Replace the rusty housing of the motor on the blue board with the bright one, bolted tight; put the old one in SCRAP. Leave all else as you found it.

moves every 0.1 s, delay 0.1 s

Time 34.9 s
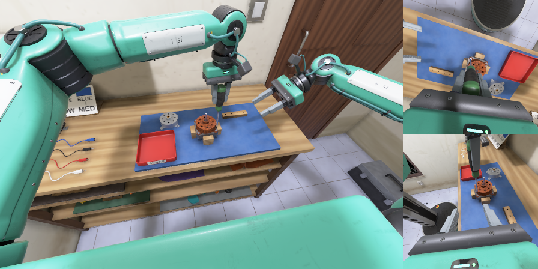C551 R550588353420558484480499598060e652562289 L516582353500600499402500478029e430533317 E490550

L499509499500527500500
L499507499501507500500
L499504498501477500500
L499501498500453500500e501492498
L499501499500440500500
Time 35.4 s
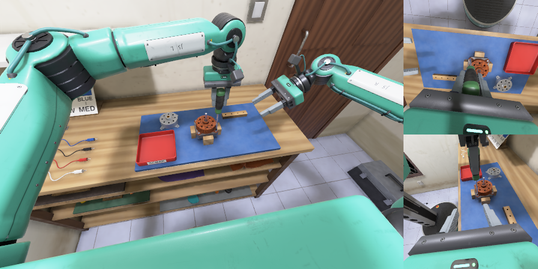C551 R550588353420558484480499598060e652562289 L516585353500600500405500470029e430533317 E490550

L499501499500437500500
L499501499500437500500
L499501499500437500500
L499500499500437499500
L499500499500437500500e503487496
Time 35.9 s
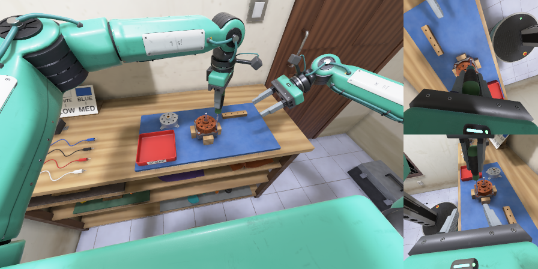C551 R550588353420558484480499598060e652562289 L515585353501600500484500401029e430528316 E490550

L500500499500437500500
L500500499501437500500
L499500499501438500500
L499500500501438499500
L499500500501438500500e507484494
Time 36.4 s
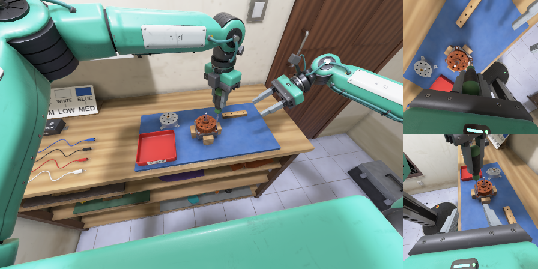C551 R550588353420558484480499598060e652562289 L515585353501600500582500443029e431521313 E490550

L499500500501438500500
L499500500501438500500
L499499500501438500500
L500499500501438500500e512481491
L500499500502438501500
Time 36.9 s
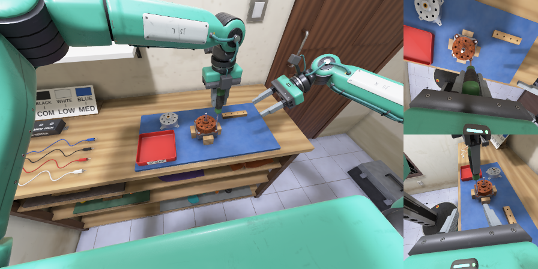C551 R550588353420558484480499598060e652562289 L515585353500600500588500548029e435512309 E490550

L499499499502438501500
L499499500502438500500
L498499500501438500500
L499497500501443500500
L499491500502463501500
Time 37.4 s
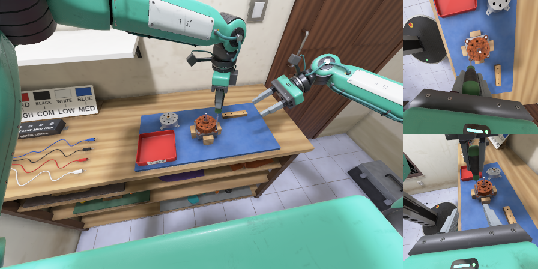C551 R550588353420558484480500598060e652562289 L515585353499600499497501600029e441503304 E490550

L499485499502489501500
L499487499501523500500
L499494498500548500500
L498500499500560500500
L499500499500562500500
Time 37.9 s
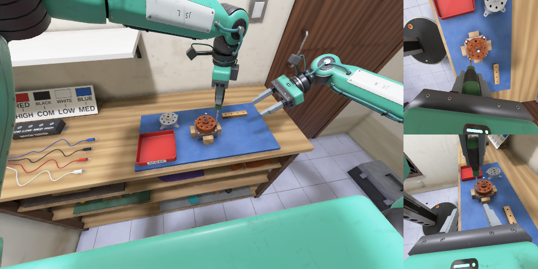C551 R550588353420558484480499598060e652562289 L515581353499600501540499592029e438505305 E490550

L499499499500562500500
L500499498500562501500
L500500498500562501500
L500499498500562500500e495517508
L499499499500563500500
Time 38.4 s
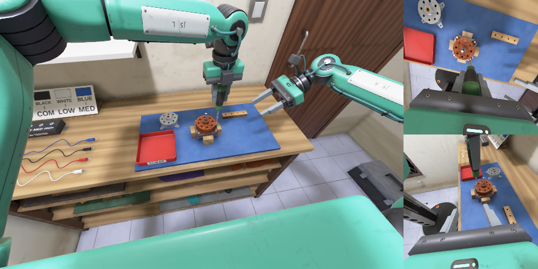C551 R550588353420558484480499598060e652562289 L516581354500600501600500505029e433514310 E490550

L499499498500563500500
L499499498500562500500
L499499498500562500500
L499500499500562500500
L499500499500562500500e500515506
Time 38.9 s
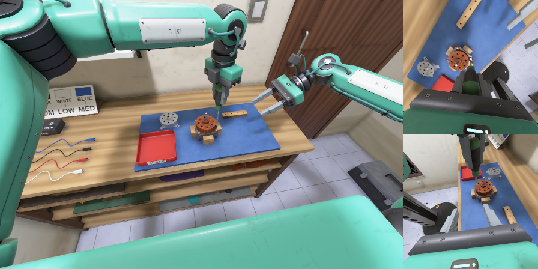C551 R550588353420558484480499598060e652562289 L516581353501600501547500412029e430523314 E490550

L499499498500563500500
L500498498500563500500
L500499498500563500500
L499500498500562500500
L499499498500562500500
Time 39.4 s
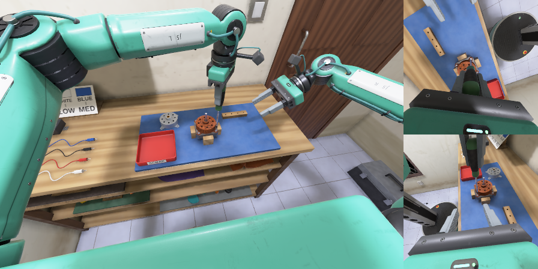C551 R550588353420558484480499598060e652562289 L516581353501600500441500419029e430530316 E490550

L499499499500558500500
L499499499500538500500
hold
L499498498500503500500
hold
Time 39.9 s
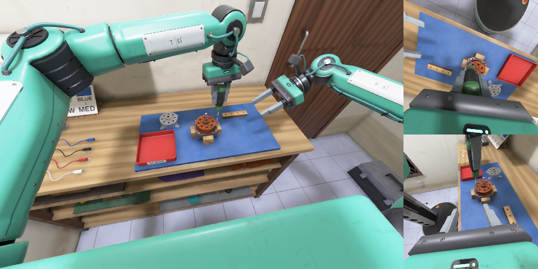C551 R550588353420558484480499598060e652562289 L515581353500600499407500463029e430533317 E490550

hold
L499503499500518501500e502502500
L499508499500534501500
L499509499500527500500
L499508499500507500500
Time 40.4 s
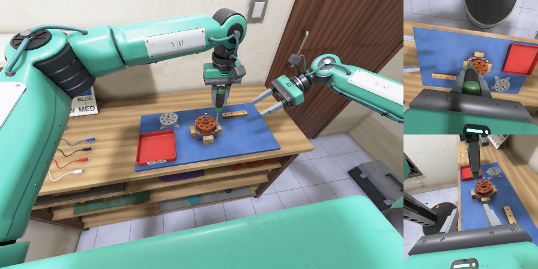C551 R550588353420558484480499598060e652562289 L515584353499600499400499494029e430535317 E490550

L499504499500479500500
L499501498500456500500
L499501498500445500500
L499501499500442500500
L499501499500441500500e503490498
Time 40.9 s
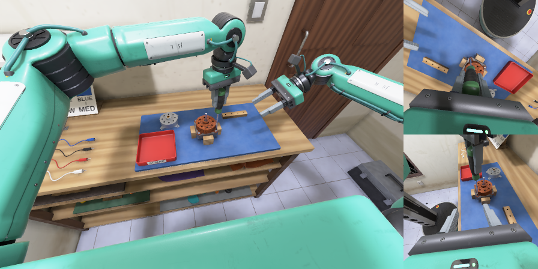C551 R550588353420558484480499598060e652562289 L515585354500600499427500431029e430533317 E490550

L499501499500441500500
L499501499501442500500
L499501499501442500500
L499501500500442500500
L499501500500442500500
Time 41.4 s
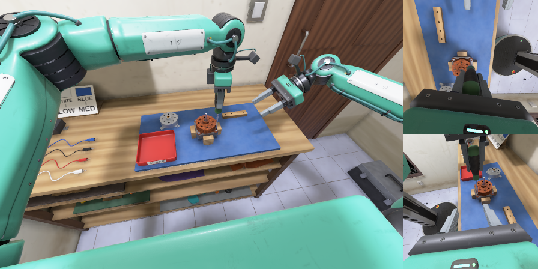C551 R550588353420558484480499598060e652562289 L515585354501600500521500402029e430527315 E490550

L499501499501441500500e505486496
L499501499501441500500
L499501499501442500500
L499500500501442500500
L499500500501442500500
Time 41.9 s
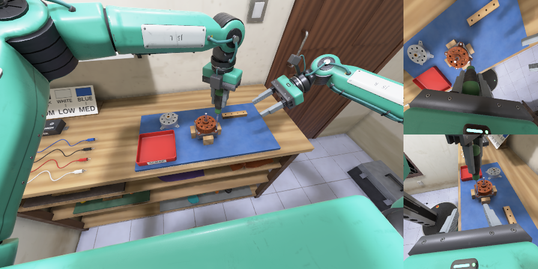C551 R550588353420558484480499598060e652562289 L515585353500600501595500468029e432520313 E490550

L499499500501446500500
L499493500501465500500
L499485500501490500500e505489495
L499478499501520500500
L499478498501543501500
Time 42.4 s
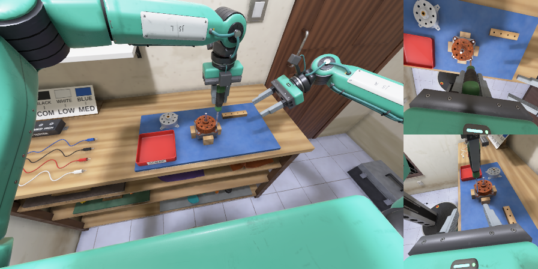C551 R550588353420558484480499598060e652562289 L515580354500600501600500508029e433514310 E490550

L499486502500554500500
L498495507500556500500
L497499512500556500500
L496499514500556500500
L496499515500557500500
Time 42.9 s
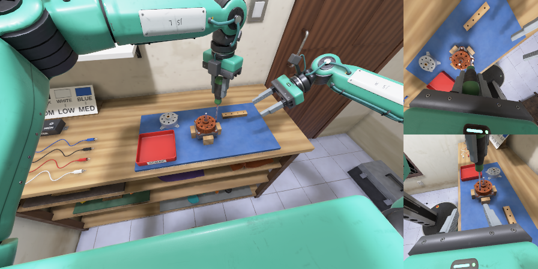C551 R550588353420558484480499598060e652562289 L515576358501600501561500421029e432522313 E490550

L496499515500557500500
L496499516500557500500
L496499516500557500500
L495500516500556500500e510510504
L496499514500556500500
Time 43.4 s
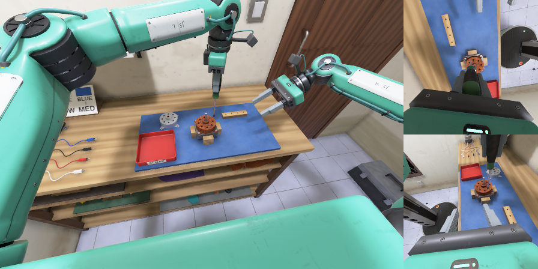C551 R550588353420558484480499598060e652562289 L513576367501600499465500406029e435529316 E490550

L496499512500557500500
L497501509500557500500
L498509505501556500500
L498517501500553500500
L498514499500534500500
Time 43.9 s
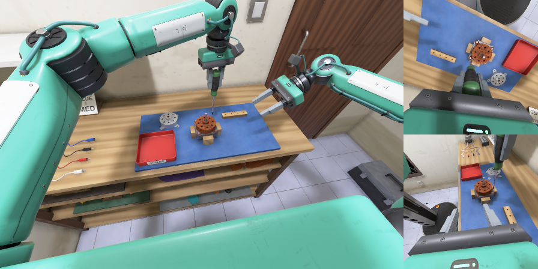C551 R550588353420558484480499598060e652562289 L512580372500600499402499479029e437535318 E490550

L499505498500513500500
hold
hold
L499498499500500500500
hold
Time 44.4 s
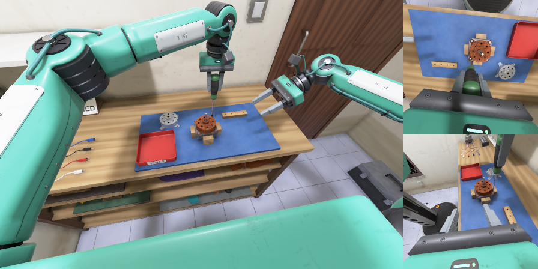C551 R550588353420558484480499598060e652562289 L512582372499600499400499490029e436536318 E490550

L499501499500501500500
L499504499501502499500
L499507499
L499508499
L500507498500487500500
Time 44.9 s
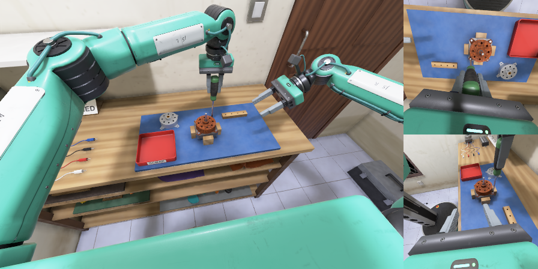C551 R550588353420558484480499598060e652562289 L512585372500600500400500492029e436538318 E490550

L500503498500463500500
L499501499500445500500
L499501500500438500500
L499501500500437500500e502494498
L499501499500437500500
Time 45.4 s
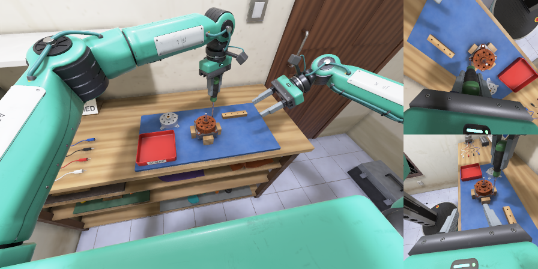C551 R550588353420558484480499598060e652562289 L512585372501600499443500418029e436536318 E490550

L499501499501437500500
L499501499501437500500
L499501500500437500500
L499501500500437500500
L499501499501437500500
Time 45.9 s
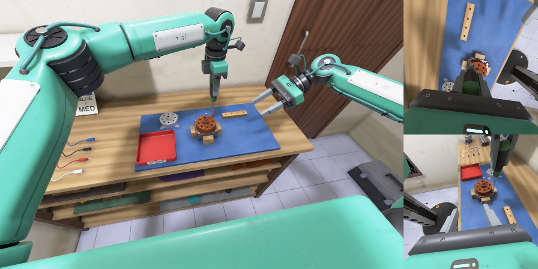C551 R550588353420558484480499598060e652562289 L512585372501600499549499413029e436532317 E490550

L499501499501437501500e504490497
L499500500501437500500
L499500500501437501500
L499500500501437501500
L499500500501437500500
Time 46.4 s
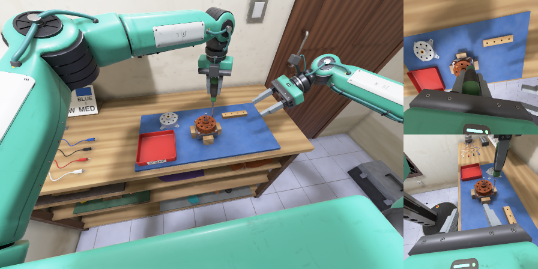C551 R550588353420558484480499598060e652562289 L512585372500600500600500507029e437527316 E490550

L499500500501438500500
L499500499501438501500
L499500499501437501500
L499500499501437501500e509487495
L499495500501451500500
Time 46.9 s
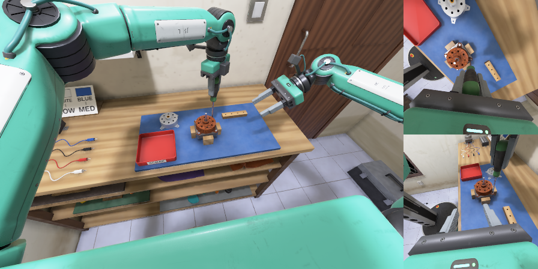C551 R550588353420558484480499598060e652562289 L512585372500600500537500593029e439521314 E490550

L499488500501475500500
L499484500501506500500
L499490498501537500500
L499497498500556501500
L499500498500562501500
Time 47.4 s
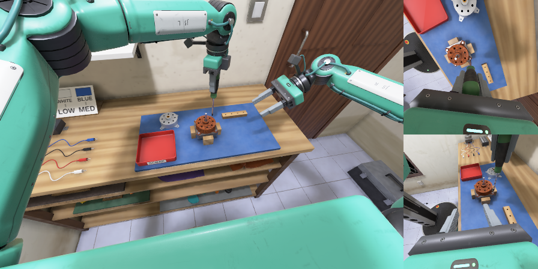C551 R550588353420558484480499598060e652562289 L512582372500600501557500582029e439520313 E490550

L499499499500562500500
L499499498500562499500
L499499498500562500500
L499499498501562500500
L500499499501562500500
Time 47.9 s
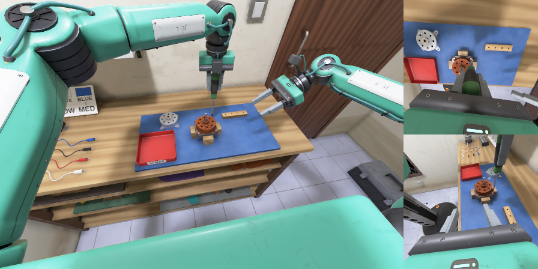C551 R550588353420558484480499598060e652562289 L512582372500600501599500485029e437526315 E490550

L499499499500562500500
L499499498500563500500
L499499499500563500500
L499499498500562500500
L500499498500562500500
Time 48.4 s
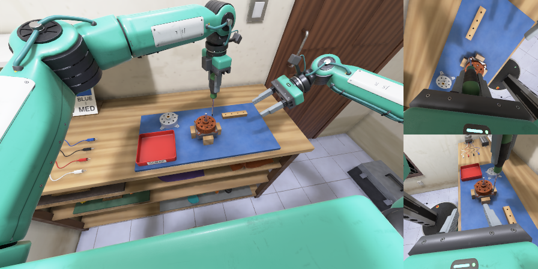C551 R550588353420558484480499598060e652562289 L512582372501600500529500404029e436532317 E490550

L499499498500563500500e502506501
L499499498500563500500
L499498499500562500500
L500499499500562500500
L499499498500563500500
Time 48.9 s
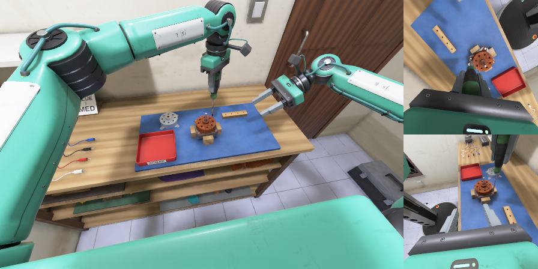C551 R550588353420558484480499598060e652562289 L512581372500600499427500432029e436535318 E490550

L499499498500563500500
L499499498500549500500
L499499499500525500500
hold
hold
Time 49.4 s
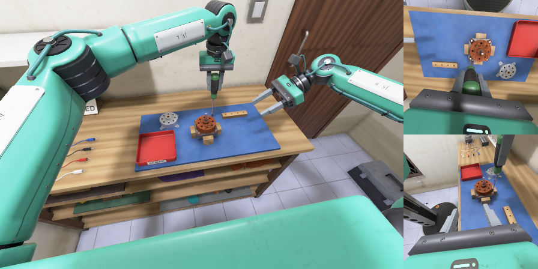C551 R550588353420558484480499598060e652562289 L512582372500600499400500493029e436536318 E490550

hold
L499503498501519500500
L499508497501535500500
L499510497500528500500
L499508499500507500500
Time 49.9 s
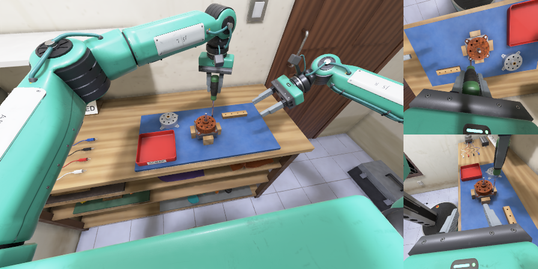C551 R550588353420558484480499598060e652562289 L512584372500600500403500525029e436539318 E490550

L499504499500477500500
L499501498500452500500
L499501499500439500500
L499501499500437500500
L500501499500437500500e503492498
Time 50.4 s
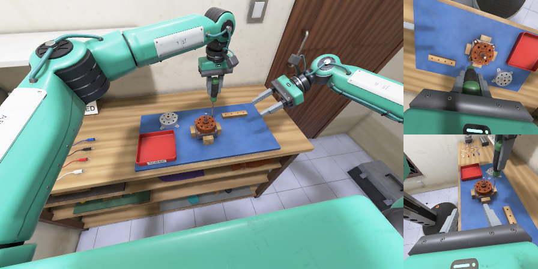C551 R550588353420558484480499598060e652562289 L512585372500600500413500452029e436538318 E490550

L499501499500436500500
L499501499500436500500
L499501499500437500500
L499500499500437500500
L499500499501436500500
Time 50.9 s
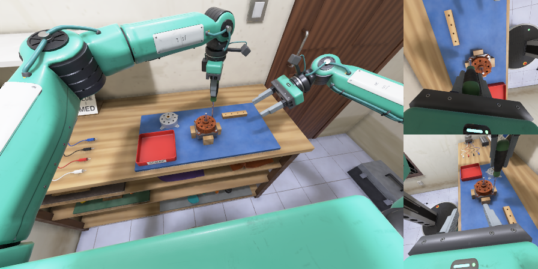C551 R550588353420558484480499598060e652562289 L512585372501600500505500400029e436534317 E490550

L499500499501436500500
L499500499501437500500
L499500499501438500500
L499500499500437500500
L499500499500437500500
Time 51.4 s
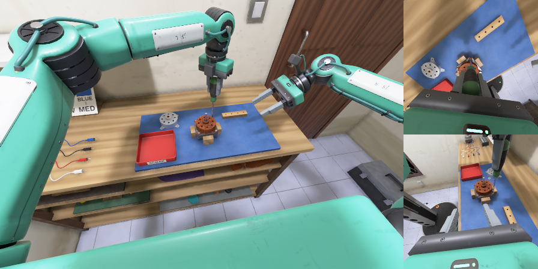C551 R550588353420558484480499598060e652562289 L512585372501600500593499463029e436530316 E490550

L500500499501438500500
L499500499501438500500e507489497
L499500500500437500500
L499500500500437500500
L499499499501438500500
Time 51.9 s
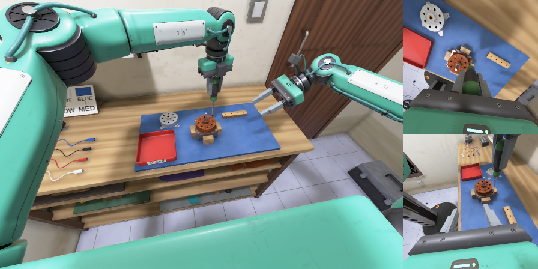C551 R550588353420558484480499598060e652562289 L512585372500600500574500567029e438524315 E490550

L499499499501438500500
L499498499501442500500
L499492499501462500500
L499485499501489500500
L499487499501522500500
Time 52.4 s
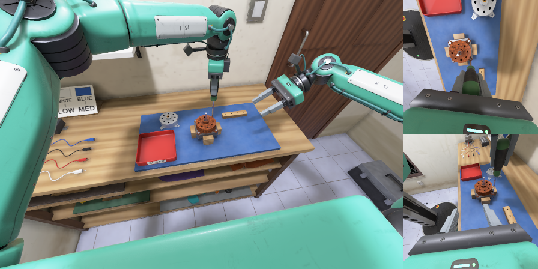C551 R550588353420558484480500598060e652562289 L512582372500600501507499600029e439519313 E490550

L499494498500548501500
L499499499500560501500
L499499499500562500500
L500499499500562500500
L499499498500562500500
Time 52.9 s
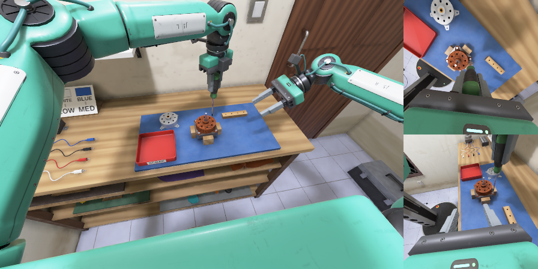C551 R550588353420558484480499598060e652562289 L512581372500600501587500549029e437524314 E490550

L499499498500562500500
L499499499500563500500
L499499499501563500500e501508503
L500499498501562500500
L499499498500562500500
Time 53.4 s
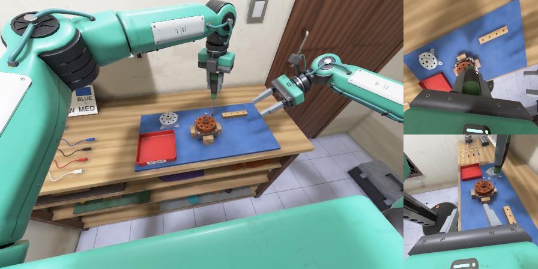C551 R550588353420558484480499598060e652562289 L512581372501600501582500443029e436528316 E490550

L499499498500562500500
L499499499500563500500
L499499499500563500500
L500499498500563501500
L500499498501562500500
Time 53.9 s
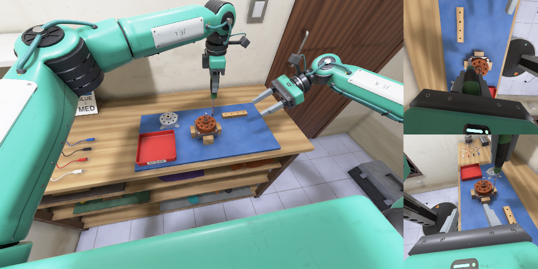C551 R550588353420558484480499598060e652562289 L512581372501600500484500401029e436533317 E490550

L499499498500562500500
L498499498500562500500
L499499498500563500500
L499499499500559500500
L499498499500538500500
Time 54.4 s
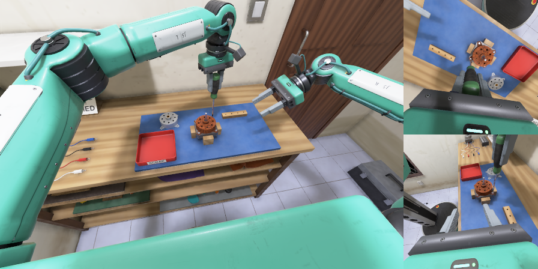C551 R550588353420558484480499598060e652562289 L512581372500600500405500470029e436537318 E490550

hold
L499499498
L499499498501500500500
hold
hold
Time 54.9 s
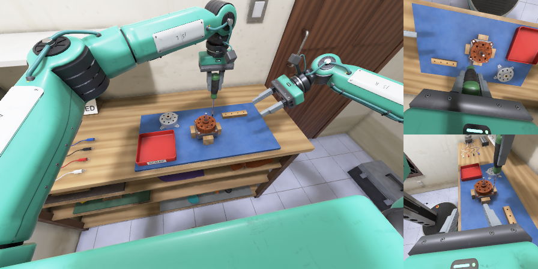C551 R550588353420558484480499598060e652562289 L512581372500600500402500482029e436537318 E490550

L499503500499519500500
L499507500499535501500
L499510500500528501500
L499508499500507500500
L499504498500477500500
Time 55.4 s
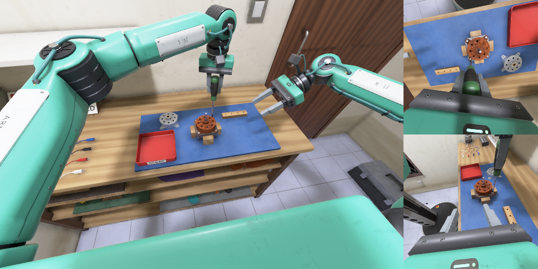C551 R550588353420558484480499598060e652562289 L512585372499600499401500515029e436539319 E490550

L498501498501452500500e500494499
L499501499501439500500
L499501499500437500500
L499501499500437501500
L499501499500437500500
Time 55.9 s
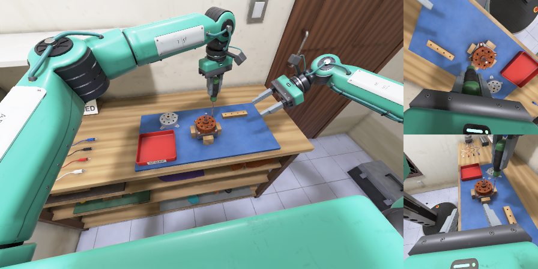C551 R550588353420558484480499598060e652562289 L512585372500600499433500425029e436537318 E490550

L499501499500437500500
L499500499501437500500
L499500499501437501500
L499500499501437501500
L499500500501437501500
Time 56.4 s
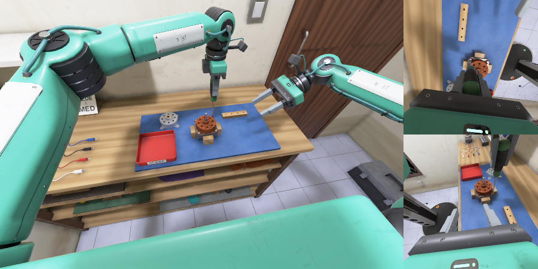C551 R550588353420558484480499598060e652562289 L512585372501600500538499408029e436534317 E490550

L499500500501437500500
L498500500501437500500
L498500499501437501500
L499500499501437501500e506489497
L499500499501438501500
